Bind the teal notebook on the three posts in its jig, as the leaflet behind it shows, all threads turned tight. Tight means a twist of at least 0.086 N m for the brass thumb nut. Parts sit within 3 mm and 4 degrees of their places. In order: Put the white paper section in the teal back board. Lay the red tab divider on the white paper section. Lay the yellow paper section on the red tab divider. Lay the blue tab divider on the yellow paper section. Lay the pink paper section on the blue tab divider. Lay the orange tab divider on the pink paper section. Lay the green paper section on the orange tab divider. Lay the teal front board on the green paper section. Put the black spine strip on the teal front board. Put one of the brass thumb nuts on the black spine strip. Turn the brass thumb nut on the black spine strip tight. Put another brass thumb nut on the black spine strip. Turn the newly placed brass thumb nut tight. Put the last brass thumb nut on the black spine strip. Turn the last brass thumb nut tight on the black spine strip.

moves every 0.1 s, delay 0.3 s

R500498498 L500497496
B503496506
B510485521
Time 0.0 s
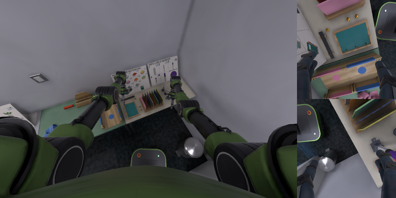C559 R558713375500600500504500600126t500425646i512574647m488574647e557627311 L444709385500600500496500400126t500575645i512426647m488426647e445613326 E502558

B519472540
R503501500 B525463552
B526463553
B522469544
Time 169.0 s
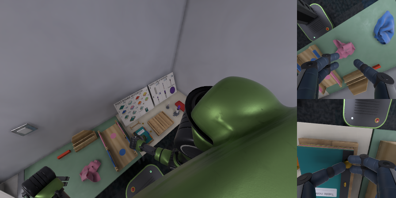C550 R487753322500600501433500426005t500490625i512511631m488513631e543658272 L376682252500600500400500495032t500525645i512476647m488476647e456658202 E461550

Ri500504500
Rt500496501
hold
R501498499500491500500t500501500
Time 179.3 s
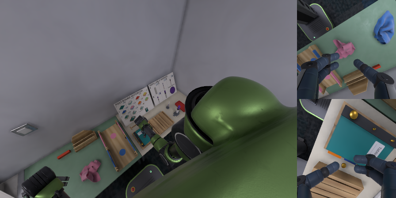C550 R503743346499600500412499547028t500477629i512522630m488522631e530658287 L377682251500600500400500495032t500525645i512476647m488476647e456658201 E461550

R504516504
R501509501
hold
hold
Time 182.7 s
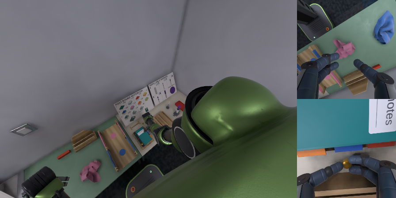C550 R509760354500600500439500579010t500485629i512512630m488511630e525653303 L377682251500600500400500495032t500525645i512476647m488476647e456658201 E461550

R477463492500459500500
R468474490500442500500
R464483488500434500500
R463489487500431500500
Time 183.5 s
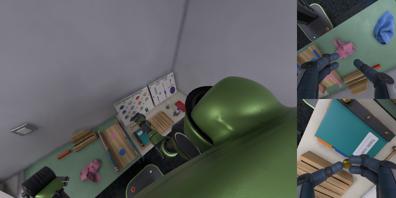C550 R494742350500600500400500502010t500485629i512512630m488511630e527657287 L377682251500600500400500495032t500525645i512476647m488476647e456658201 E461550

R462492487500431500500
R462492488501431501500
R463494488501431501500
R465500489501431501500t500503498
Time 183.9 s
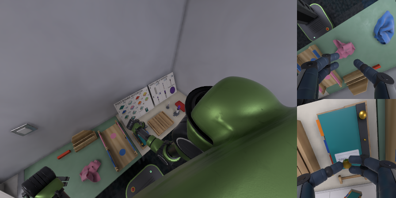C550 R482740347501600499426500433010t500485629i512512630m488511630e530658281 L377682251500600500400500495032t500525645i512476647m488476647e456658202 E461550

R470509489500432501500
R479518493500434501500
R489524496500438501500
R496520499501454502500
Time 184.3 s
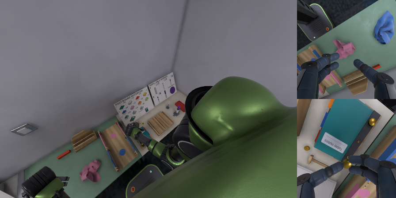C550 R470739343501600500492500400009t500486628i512512630m488511630e534659277 L377682252500600500400500495032t500525645i512476647m488476647e456658202 E461550

R499513501501472502500
R501506501501487502500
hold
hold
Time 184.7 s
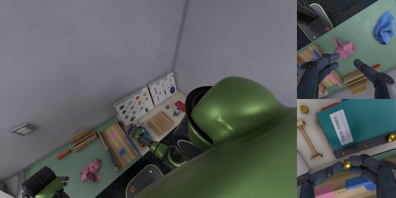C550 R467746343501600500546500411009t500486628i512512630m488511630e536659275 L377682252500600500400500495032t500525645i512476647m488476647e456658202 E461550

R501500499
hold
hold
R503505503
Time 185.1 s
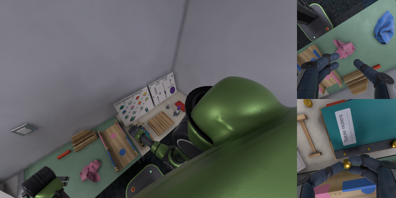C550 R467746343500600501550500414009t500486628i512512630m488511630e537659275 L377682252500600500400500495032t500525645i512476647m488476647e456658202 E461550

R506510507499500501500
R506513507
R504511505
R502507502500500500500
hold
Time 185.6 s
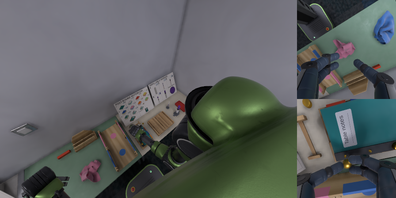C550 R468749344500600500550500414009t500486628i512512630m488511630e536659276 L377682252500600500400500495032t500525645i512476647m488476647e456658202 E461550

hold
hold
R500500500
R500501500
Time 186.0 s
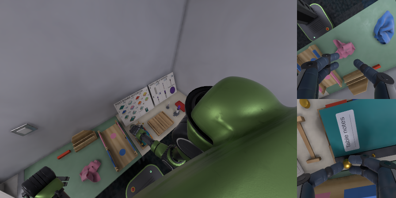C550 R468751345500600500550500414009t500486628i512512630m488511630e535659276 L377682252500600500400500495032t500525645i512476647m488476647e456658202 E461550

R501502500
R501503500
hold
hold
hold
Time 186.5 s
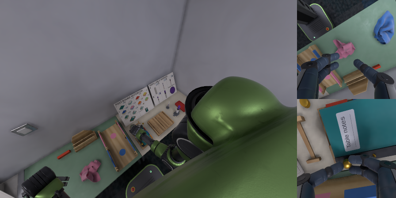C550 R468751345500600500550500414009t500486628i512512630m488511630e535659277 L377682252500600500400500495032t500525645i512476647m488476647e456658202 E461550

R501500499
hold
hold
R501500499500515499500
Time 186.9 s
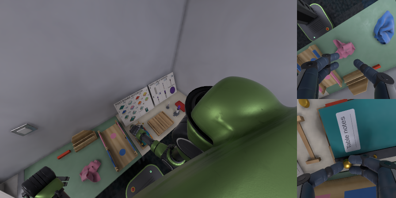C550 R468752345500600500550500414009t500486628i512512630m488511630e535659277 L377682252500600500400500495032t500525645i512476647m488476647e456658202 E461550

R501500499500531499500t500504499i500496499m500497499
R501500500500545500500t500503499
R501500500501557500500t500504498
R501500501501568500500i500497498
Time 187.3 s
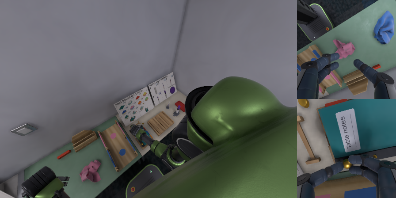C550 R468752345500600499545499411009t500486628i512512630m488511630e534659278 L377682252500600500400500495032t500525645i512476647m488476647e456658202 E461550

R501500501501576500500
R501500501501580500500t500505498
R501499500501581499500
R501499500500582499500
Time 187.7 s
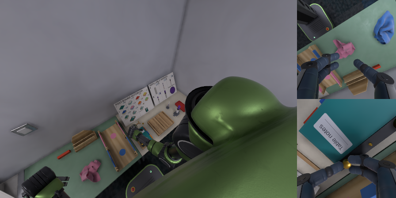C550 R469752345500600499485499401009t500486628i512511630m488512631e527658283 L377682252500600500400500495032t500525645i512476647m488476647e456658202 E461550

R501499500499582499500
R501499500499582499500
R500499500499582499500
R500499499499582499500
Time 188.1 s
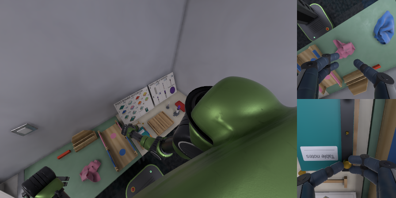C550 R469752345499600500414499449009t500486628i512512630m488512631e514654292 L377682252500600500400500495032t500525645i512476647m488476647e456658202 E461550

R500499499499582500500
R500499499499583500500
R500499500499583501500
R500499500499583501500
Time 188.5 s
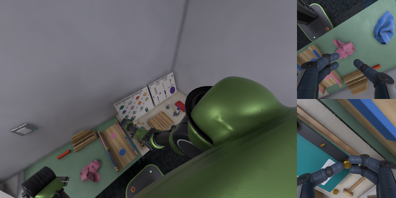C550 R469752345500600501406499535009t500486628i512512630m488512631e507649303 L377682251500600500400500495032t500525645i512476647m488476647e457658202 E461550

R499499500499583502500
R499499500499583502500
R499499500499583502500
R499499500499583502500
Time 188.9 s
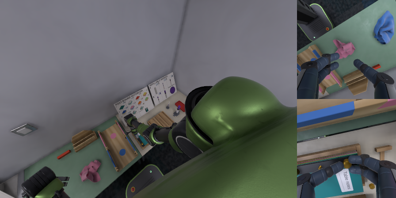C550 R469752344501600502468499595009t500486628i512512630m488512631e512650305 L377682251500600500400500495032t500525645i512476647m488476647e457658201 E461550

R499499500500583502500
R499499500500583502500
R500499500501583502500
R500499500501583502500
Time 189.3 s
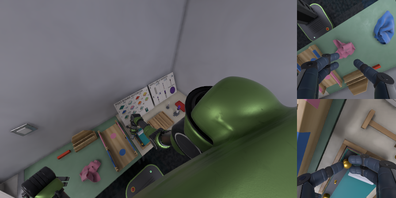C550 R469752344502600501553498585009t500486628i512512630m488512631e522655296 L377682251500600500400500495032t500525645i512476647m488476647e456658201 E461550

R500499500501576503500
R500499500501566503500
R500499500502558503500t500504498
R500499500502534502500t500502499i500498499m500498499
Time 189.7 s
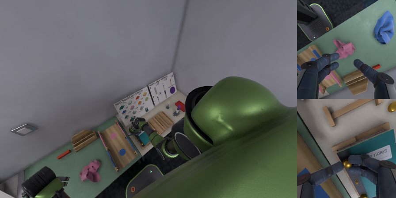C550 R469752345503600499599497512009t500486628i512512630m488511631e531658283 L377682251500600500400500495032t500525645i512476647m488476647e456658201 E461550

R500499500502503502500t500500499i500501500m500501500
R500499500501474502500t500499500i500502500m500502500
R500499500501454501500t500497500i500503500m500503500
R500499500500439501500t500497500i500504500m500504500
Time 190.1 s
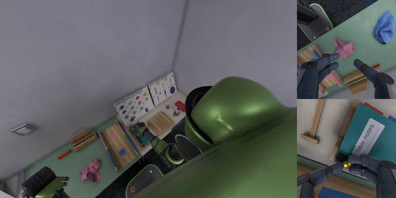C550 R468752345501600499590498457009t500486628i512512630m488511631e534659278 L377682251500600500400500495032t500525645i512476647m488476647e456658201 E461550

R499498500500428501500
R499497501500421502500
R499497500500419502500
R500497500499418501500i500501500m500502500
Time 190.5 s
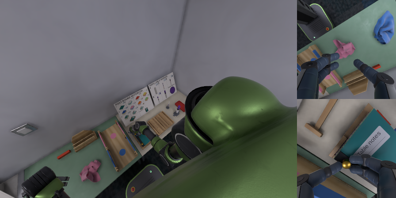C550 R469753344502600500600498504016t500482628i512515630m488515631e530658284 L377682252500600500400500495032t500525645i512476647m488476647e456658202 E461550

R500498499499418500500t500500501
R500498499499418499500
R501498500499418499500
R501498500499418499500
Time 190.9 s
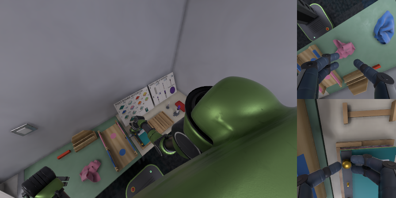C550 R468752344500600501560499580018t500482628i512517630m488517631e521655297 L377682251500600500400500495032t500525645i512476647m488476647e456658201 E461550

R501498500500418499500
R501498499500418499500
R501498500501418499500
R501498500501418498500
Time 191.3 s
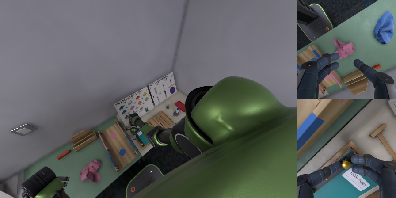C550 R469752344499600501476499597019t500482629i512517630m488517631e511650305 L377682251500600500400500495032t500525645i512476647m488476647e457658201 E461550

R501499500501418498500
R501499500501418499500
R501499500501418499500
R501499501501418500500
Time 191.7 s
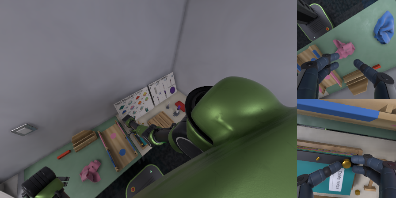C550 R469752344499600500409499542019t500482629i512517630m488517631e507650301 L377682251500600500400500495032t500525645i512476647m488476647e457658201 E461550

R501499501502417500500
R501499501502417500500
R500499501502417501500
R500499500502418501500
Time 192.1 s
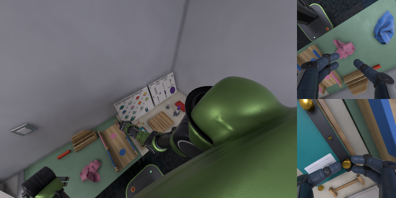C550 R469752345500600498410499457019t500482629i512517630m488517631e515655291 L377682251500600500400500495032t500525645i512476647m488476647e457658201 E461550

R499499500502422501500t500505500i500495500m500495500
R499499500502431502500
R499499501502439502500t500505500i500495500m500495500
R499499501502450503500t500499500i500495500m500495500
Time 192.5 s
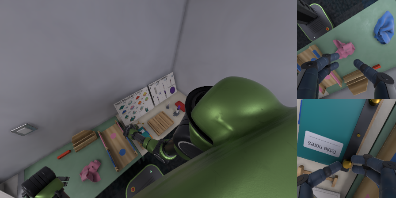C550 R469752345501600498477498403018t500482629i512517630m488517631e528658282 L377682251500600500400500495032t500525645i512476647m488476647e456658202 E461550

R499499501502466502500i500495500m500499499
Ri500495500m500500499
Rt500502499i500500499m500499499
Rt500504498i500499499m500497499
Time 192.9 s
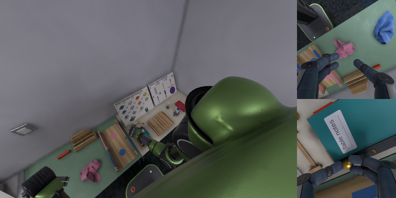C550 R469752345501600499541498409011t500484630i512511631m488512631e534659277 L377682251500600500400500495032t500525645i512476647m488476647e456658201 E461550

Rt500505498i500498498m500496499
Ri500497498
R500499499500511501500m500495498
R500499499500526500500
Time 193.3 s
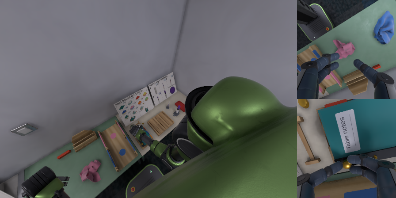C550 R468752345501600500550500414009t500485629i512511631m488513631e534659277 L377682252500600500400500495032t500525645i512476647m488476647e456658202 E461550

R500499499500540500500
R501499500500553500500
R501499500500564500500t500504498
R501499500501574500500t500505497i500497498m500495497
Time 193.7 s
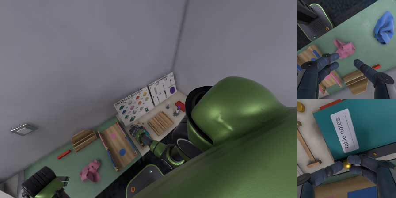C550 R468752345501600499532499405009t500485629i512510630m488512631e533659278 L377682252500600500400500495032t500525645i512476647m488476647e456658202 E461550

R501499500501579499500
R501499500501582499500
R501499500501582499500i500497499m500494497
R501499500500582499500
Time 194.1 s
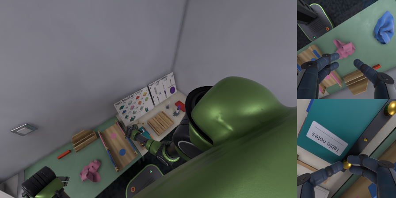C550 R469752345499600499460499408009t500485629i512510630m488512631e525657284 L377682252500600500400500495032t500525645i512476647m488476647e456658202 E461550

R501499500499582499500
R501499500499582499500
R501499500498582499500
R501499500498582499500
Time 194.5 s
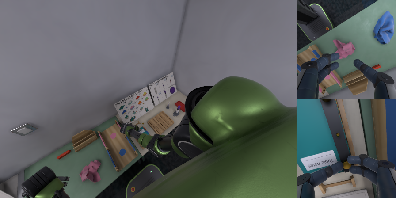C550 R469752345498600501404499473009t500485629i512510630m488512631e512653294 L377682252500600500400500495032t500525645i512476647m488476647e457658202 E461550

R501499500498583500500
R502499499498583500500
R501499499498583500500
R501499499498582500500
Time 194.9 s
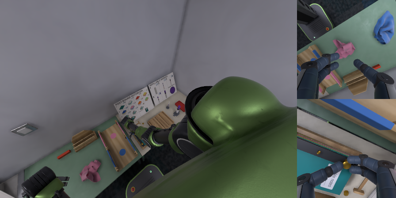C550 R469752345499600501419499558009t500485629i512510630m488512631e507649304 L377682251500600500400500495032t500525645i512476647m488476647e457658202 E461550

R501499499499582501500
R501499499499582501500
R501499499499583502500
R500499499499583502500
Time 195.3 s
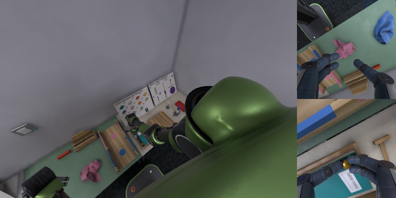C550 R469752344501600501494499600009t500485629i512510630m488512631e513651304 L377682251500600500400500495032t500525645i512476647m488476647e457658201 E461550

R500499499500583502500
R500498499500583502500
R500498499500583502500
R500498499500578502500t500504498m500494496
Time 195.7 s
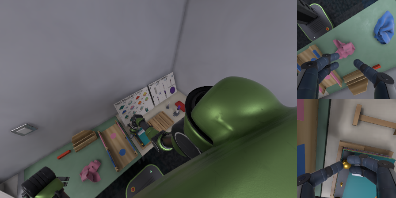C550 R468752345502600501574498568009t500485629i512510630m488512631e524656293 L377682251500600500400500495032t500525645i512476647m488476647e457658201 E461550

R500498499501569502500
R500499499501560502500
R499498500502543502500t500503499i500499499m500496497
R499498499502512502500t500501500i500499500m500499500
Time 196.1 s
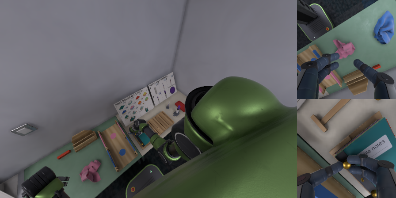C550 R469752345502600499599498489009t500485629i512510630m488512631e532658281 L377682251500600500400500495032t500525645i512476647m488476647e456658201 E461550

R499498499501482502500t500499500i500501500m500501500
R499499499501459501500t500497500i500503500m500503500
R500499500500443501500t500496500i500504500m500504500
R499499500500431501500m500504500
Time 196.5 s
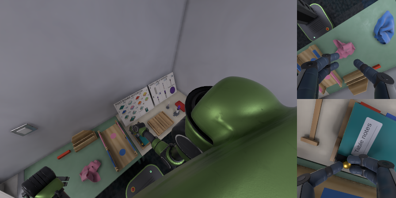C550 R468752345501600500593499463010t500484629i512510631m488512631e534659278 L377682251500600500400500495032t500525645i512476647m488476647e456658202 E461550

R499498500500423501500t500499500i500505500m500503500
R499498500500419501500t500501500m500502500
R500498499499418501500t500501500
R501498499499418500500
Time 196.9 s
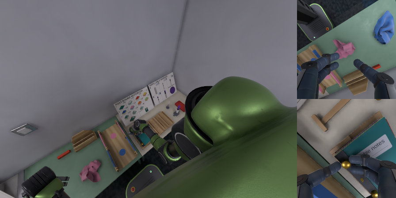C550 R468752345501600501596499529018t500481629i512515631m488516631e529658286 L377682252500600500400500495032t500525645i512476647m488476647e456658202 E461550

R501498499499418500500
R501498499499418499500
R501498499499418499500
R502498499499418498500
